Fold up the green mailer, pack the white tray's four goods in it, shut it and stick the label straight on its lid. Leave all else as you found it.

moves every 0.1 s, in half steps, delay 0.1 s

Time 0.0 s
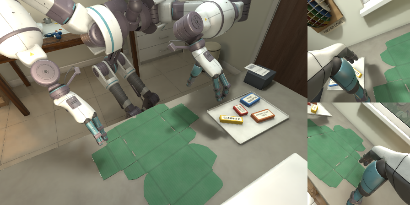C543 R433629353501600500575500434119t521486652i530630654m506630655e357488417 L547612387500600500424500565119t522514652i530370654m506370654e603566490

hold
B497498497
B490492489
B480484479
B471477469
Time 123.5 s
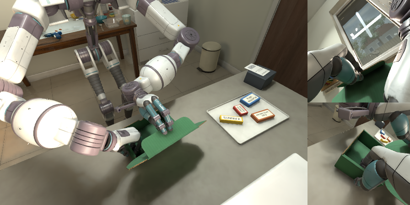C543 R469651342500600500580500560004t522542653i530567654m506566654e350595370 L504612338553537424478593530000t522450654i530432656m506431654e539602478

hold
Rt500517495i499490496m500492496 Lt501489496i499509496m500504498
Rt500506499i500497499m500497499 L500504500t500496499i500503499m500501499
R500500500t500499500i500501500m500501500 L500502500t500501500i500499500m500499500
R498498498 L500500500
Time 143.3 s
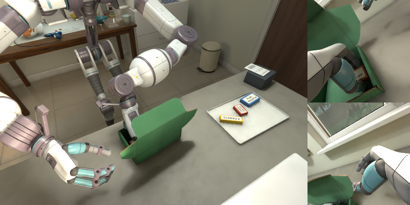C543 R459616313582550529534499406037t521529653i530587654m506586655e307580380 L476653352500600500444500583043t522475653i529412654m505412654e533594464

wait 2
L500500500t500491499i500505499m500503499
Lt499500500i500501500m500501500
Lt500501500i500499500m500499500
hold
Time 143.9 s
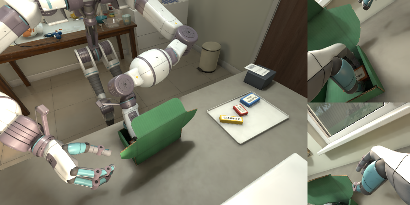C543 R459616314582550529534499406037t521529653i530587654m506586655e307580380 L476653352500600500444500583044t521476653i529412654m505412654e534594464

Lt501500500i500499500m500499500
Li500499500m500498500
Lt500504500i500495500m500494500
Li500494500m500492500
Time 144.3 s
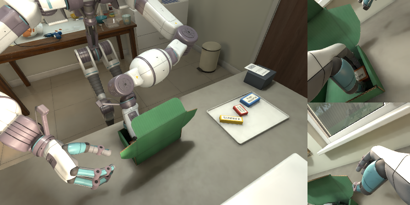C543 R459616314582550529534499406037t521529653i530587654m506586655e307580380 L476653352500600500444500583048t522478653i529410654m505410655e534594464

Lt500503500i500496500
Lt500500499m501495500
L500494500t500499500
L500484500
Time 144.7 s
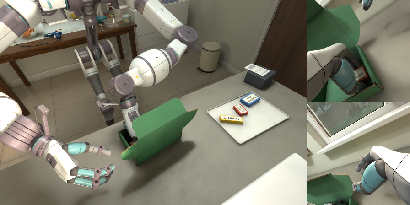C543 R459616314582550529534499406037t521529653i530587654m506586655e307580380 L476653352500600500444500583057t522480653i529405654m506402655e534594464

L500458500
L500426502m500501500e512466490
L506406510m500503500e522456495
L520404521e533454507
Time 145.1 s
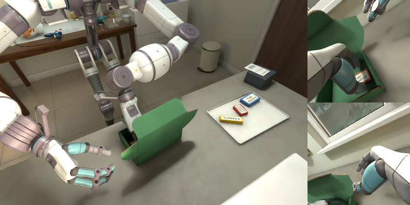C543 R459616313582550529534499406037t521529653i530587654m506586655e307580380 L476642352500600500444500583056t522480653i529405654m506402655e535591463

L544430541e546466531
L569458557e560478561
L587486571e567488583
L592492574e567488593
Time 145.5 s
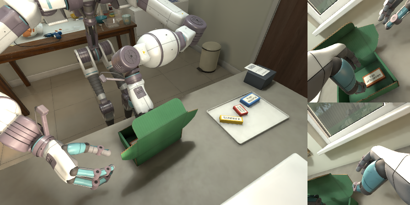C543 R459616313582550529534500406037t521529653i530587654m506586655e307580380 L486629362500600500444500583055t522480653i529405654m506404655e544583469

L592494574e562488598
L590494574e558484599
L588496573e553482602
L590496574e548480603
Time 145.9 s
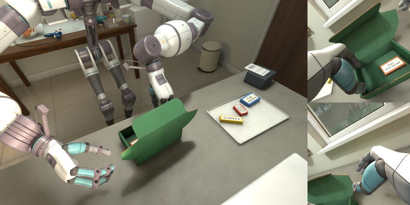C543 R459616314582550529534499406037t521529653i530587654m506586655e307580380 L504628377500600499444501583055t522480653i529405654m506404655e557581489

L595494569e542478604
L598498563e536478603
L603502552e529476597
L607508543500502500500e523476589
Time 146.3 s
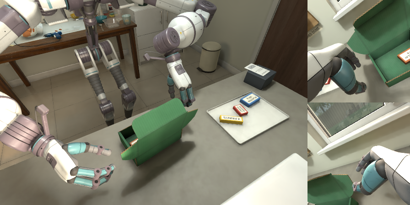C543 R459616314582550529534499406037t521529653i530587654m506586655e307580380 L524627391500600499444500583055t522480653i529405654m506404655e566577511

L611510535e519478580
L612512529e515480571
L613512526e511480562
L614510524500500500500
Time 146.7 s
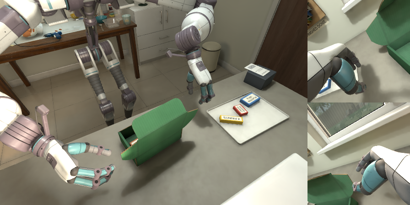C543 R459617314581550529534500406037t521529653i530587654m506586655e307580380 L546629398500600500445500583055t522480653i529405654m506404655e570572528

L613512526
L613512527
L613512526e503484540
L613512526e503482533
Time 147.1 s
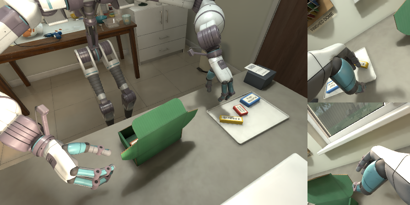C543 R459616314582550529534499406037t521529653i530587654m506586655e307580380 L570631404499600500445500584055t522480653i529405654m506404655e571569539

L613512526500502500500e502484529
L613514526e501490523
L613514526e500494516
L613514526e500496510
